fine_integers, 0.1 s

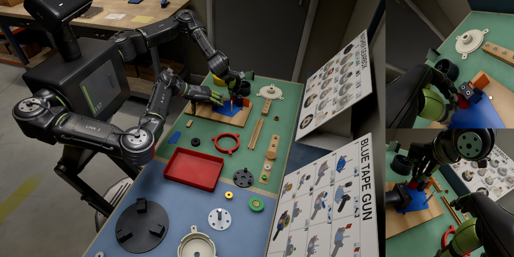R 405 216 129, 22 14 -97, 79 55 26, 96, tips 15 -12 123, 21 106 124, 4 106 125, -13 107 122, -28 104 102. L 462 407 79, 0 0 -100, -27 -96 0, 12, tips 15 -33 125, 24 -61 126, 6 -59 125, -10 -42 58, -22 -41 53. Base. Camera 713 -525 799, -33 63 -70, 92 40 -7
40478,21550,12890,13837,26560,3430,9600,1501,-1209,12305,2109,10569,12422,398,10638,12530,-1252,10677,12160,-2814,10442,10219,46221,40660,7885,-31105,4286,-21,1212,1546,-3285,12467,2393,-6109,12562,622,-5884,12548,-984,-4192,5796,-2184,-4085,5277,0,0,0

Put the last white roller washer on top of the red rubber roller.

40510,21546,12879,13839,26559,3425,9600,1492,-1200,12307,2112,10562,12425,393,10631,12533,-1256,10666,12164,-2816,10434,10224,46164,40602,7740,-31115,4287,-26,0,1596,-3685,12367,2343,-5859,12512,622,-5734,12499,-990,-4206,5781,-2155,-4088,5269,-3,-1,0
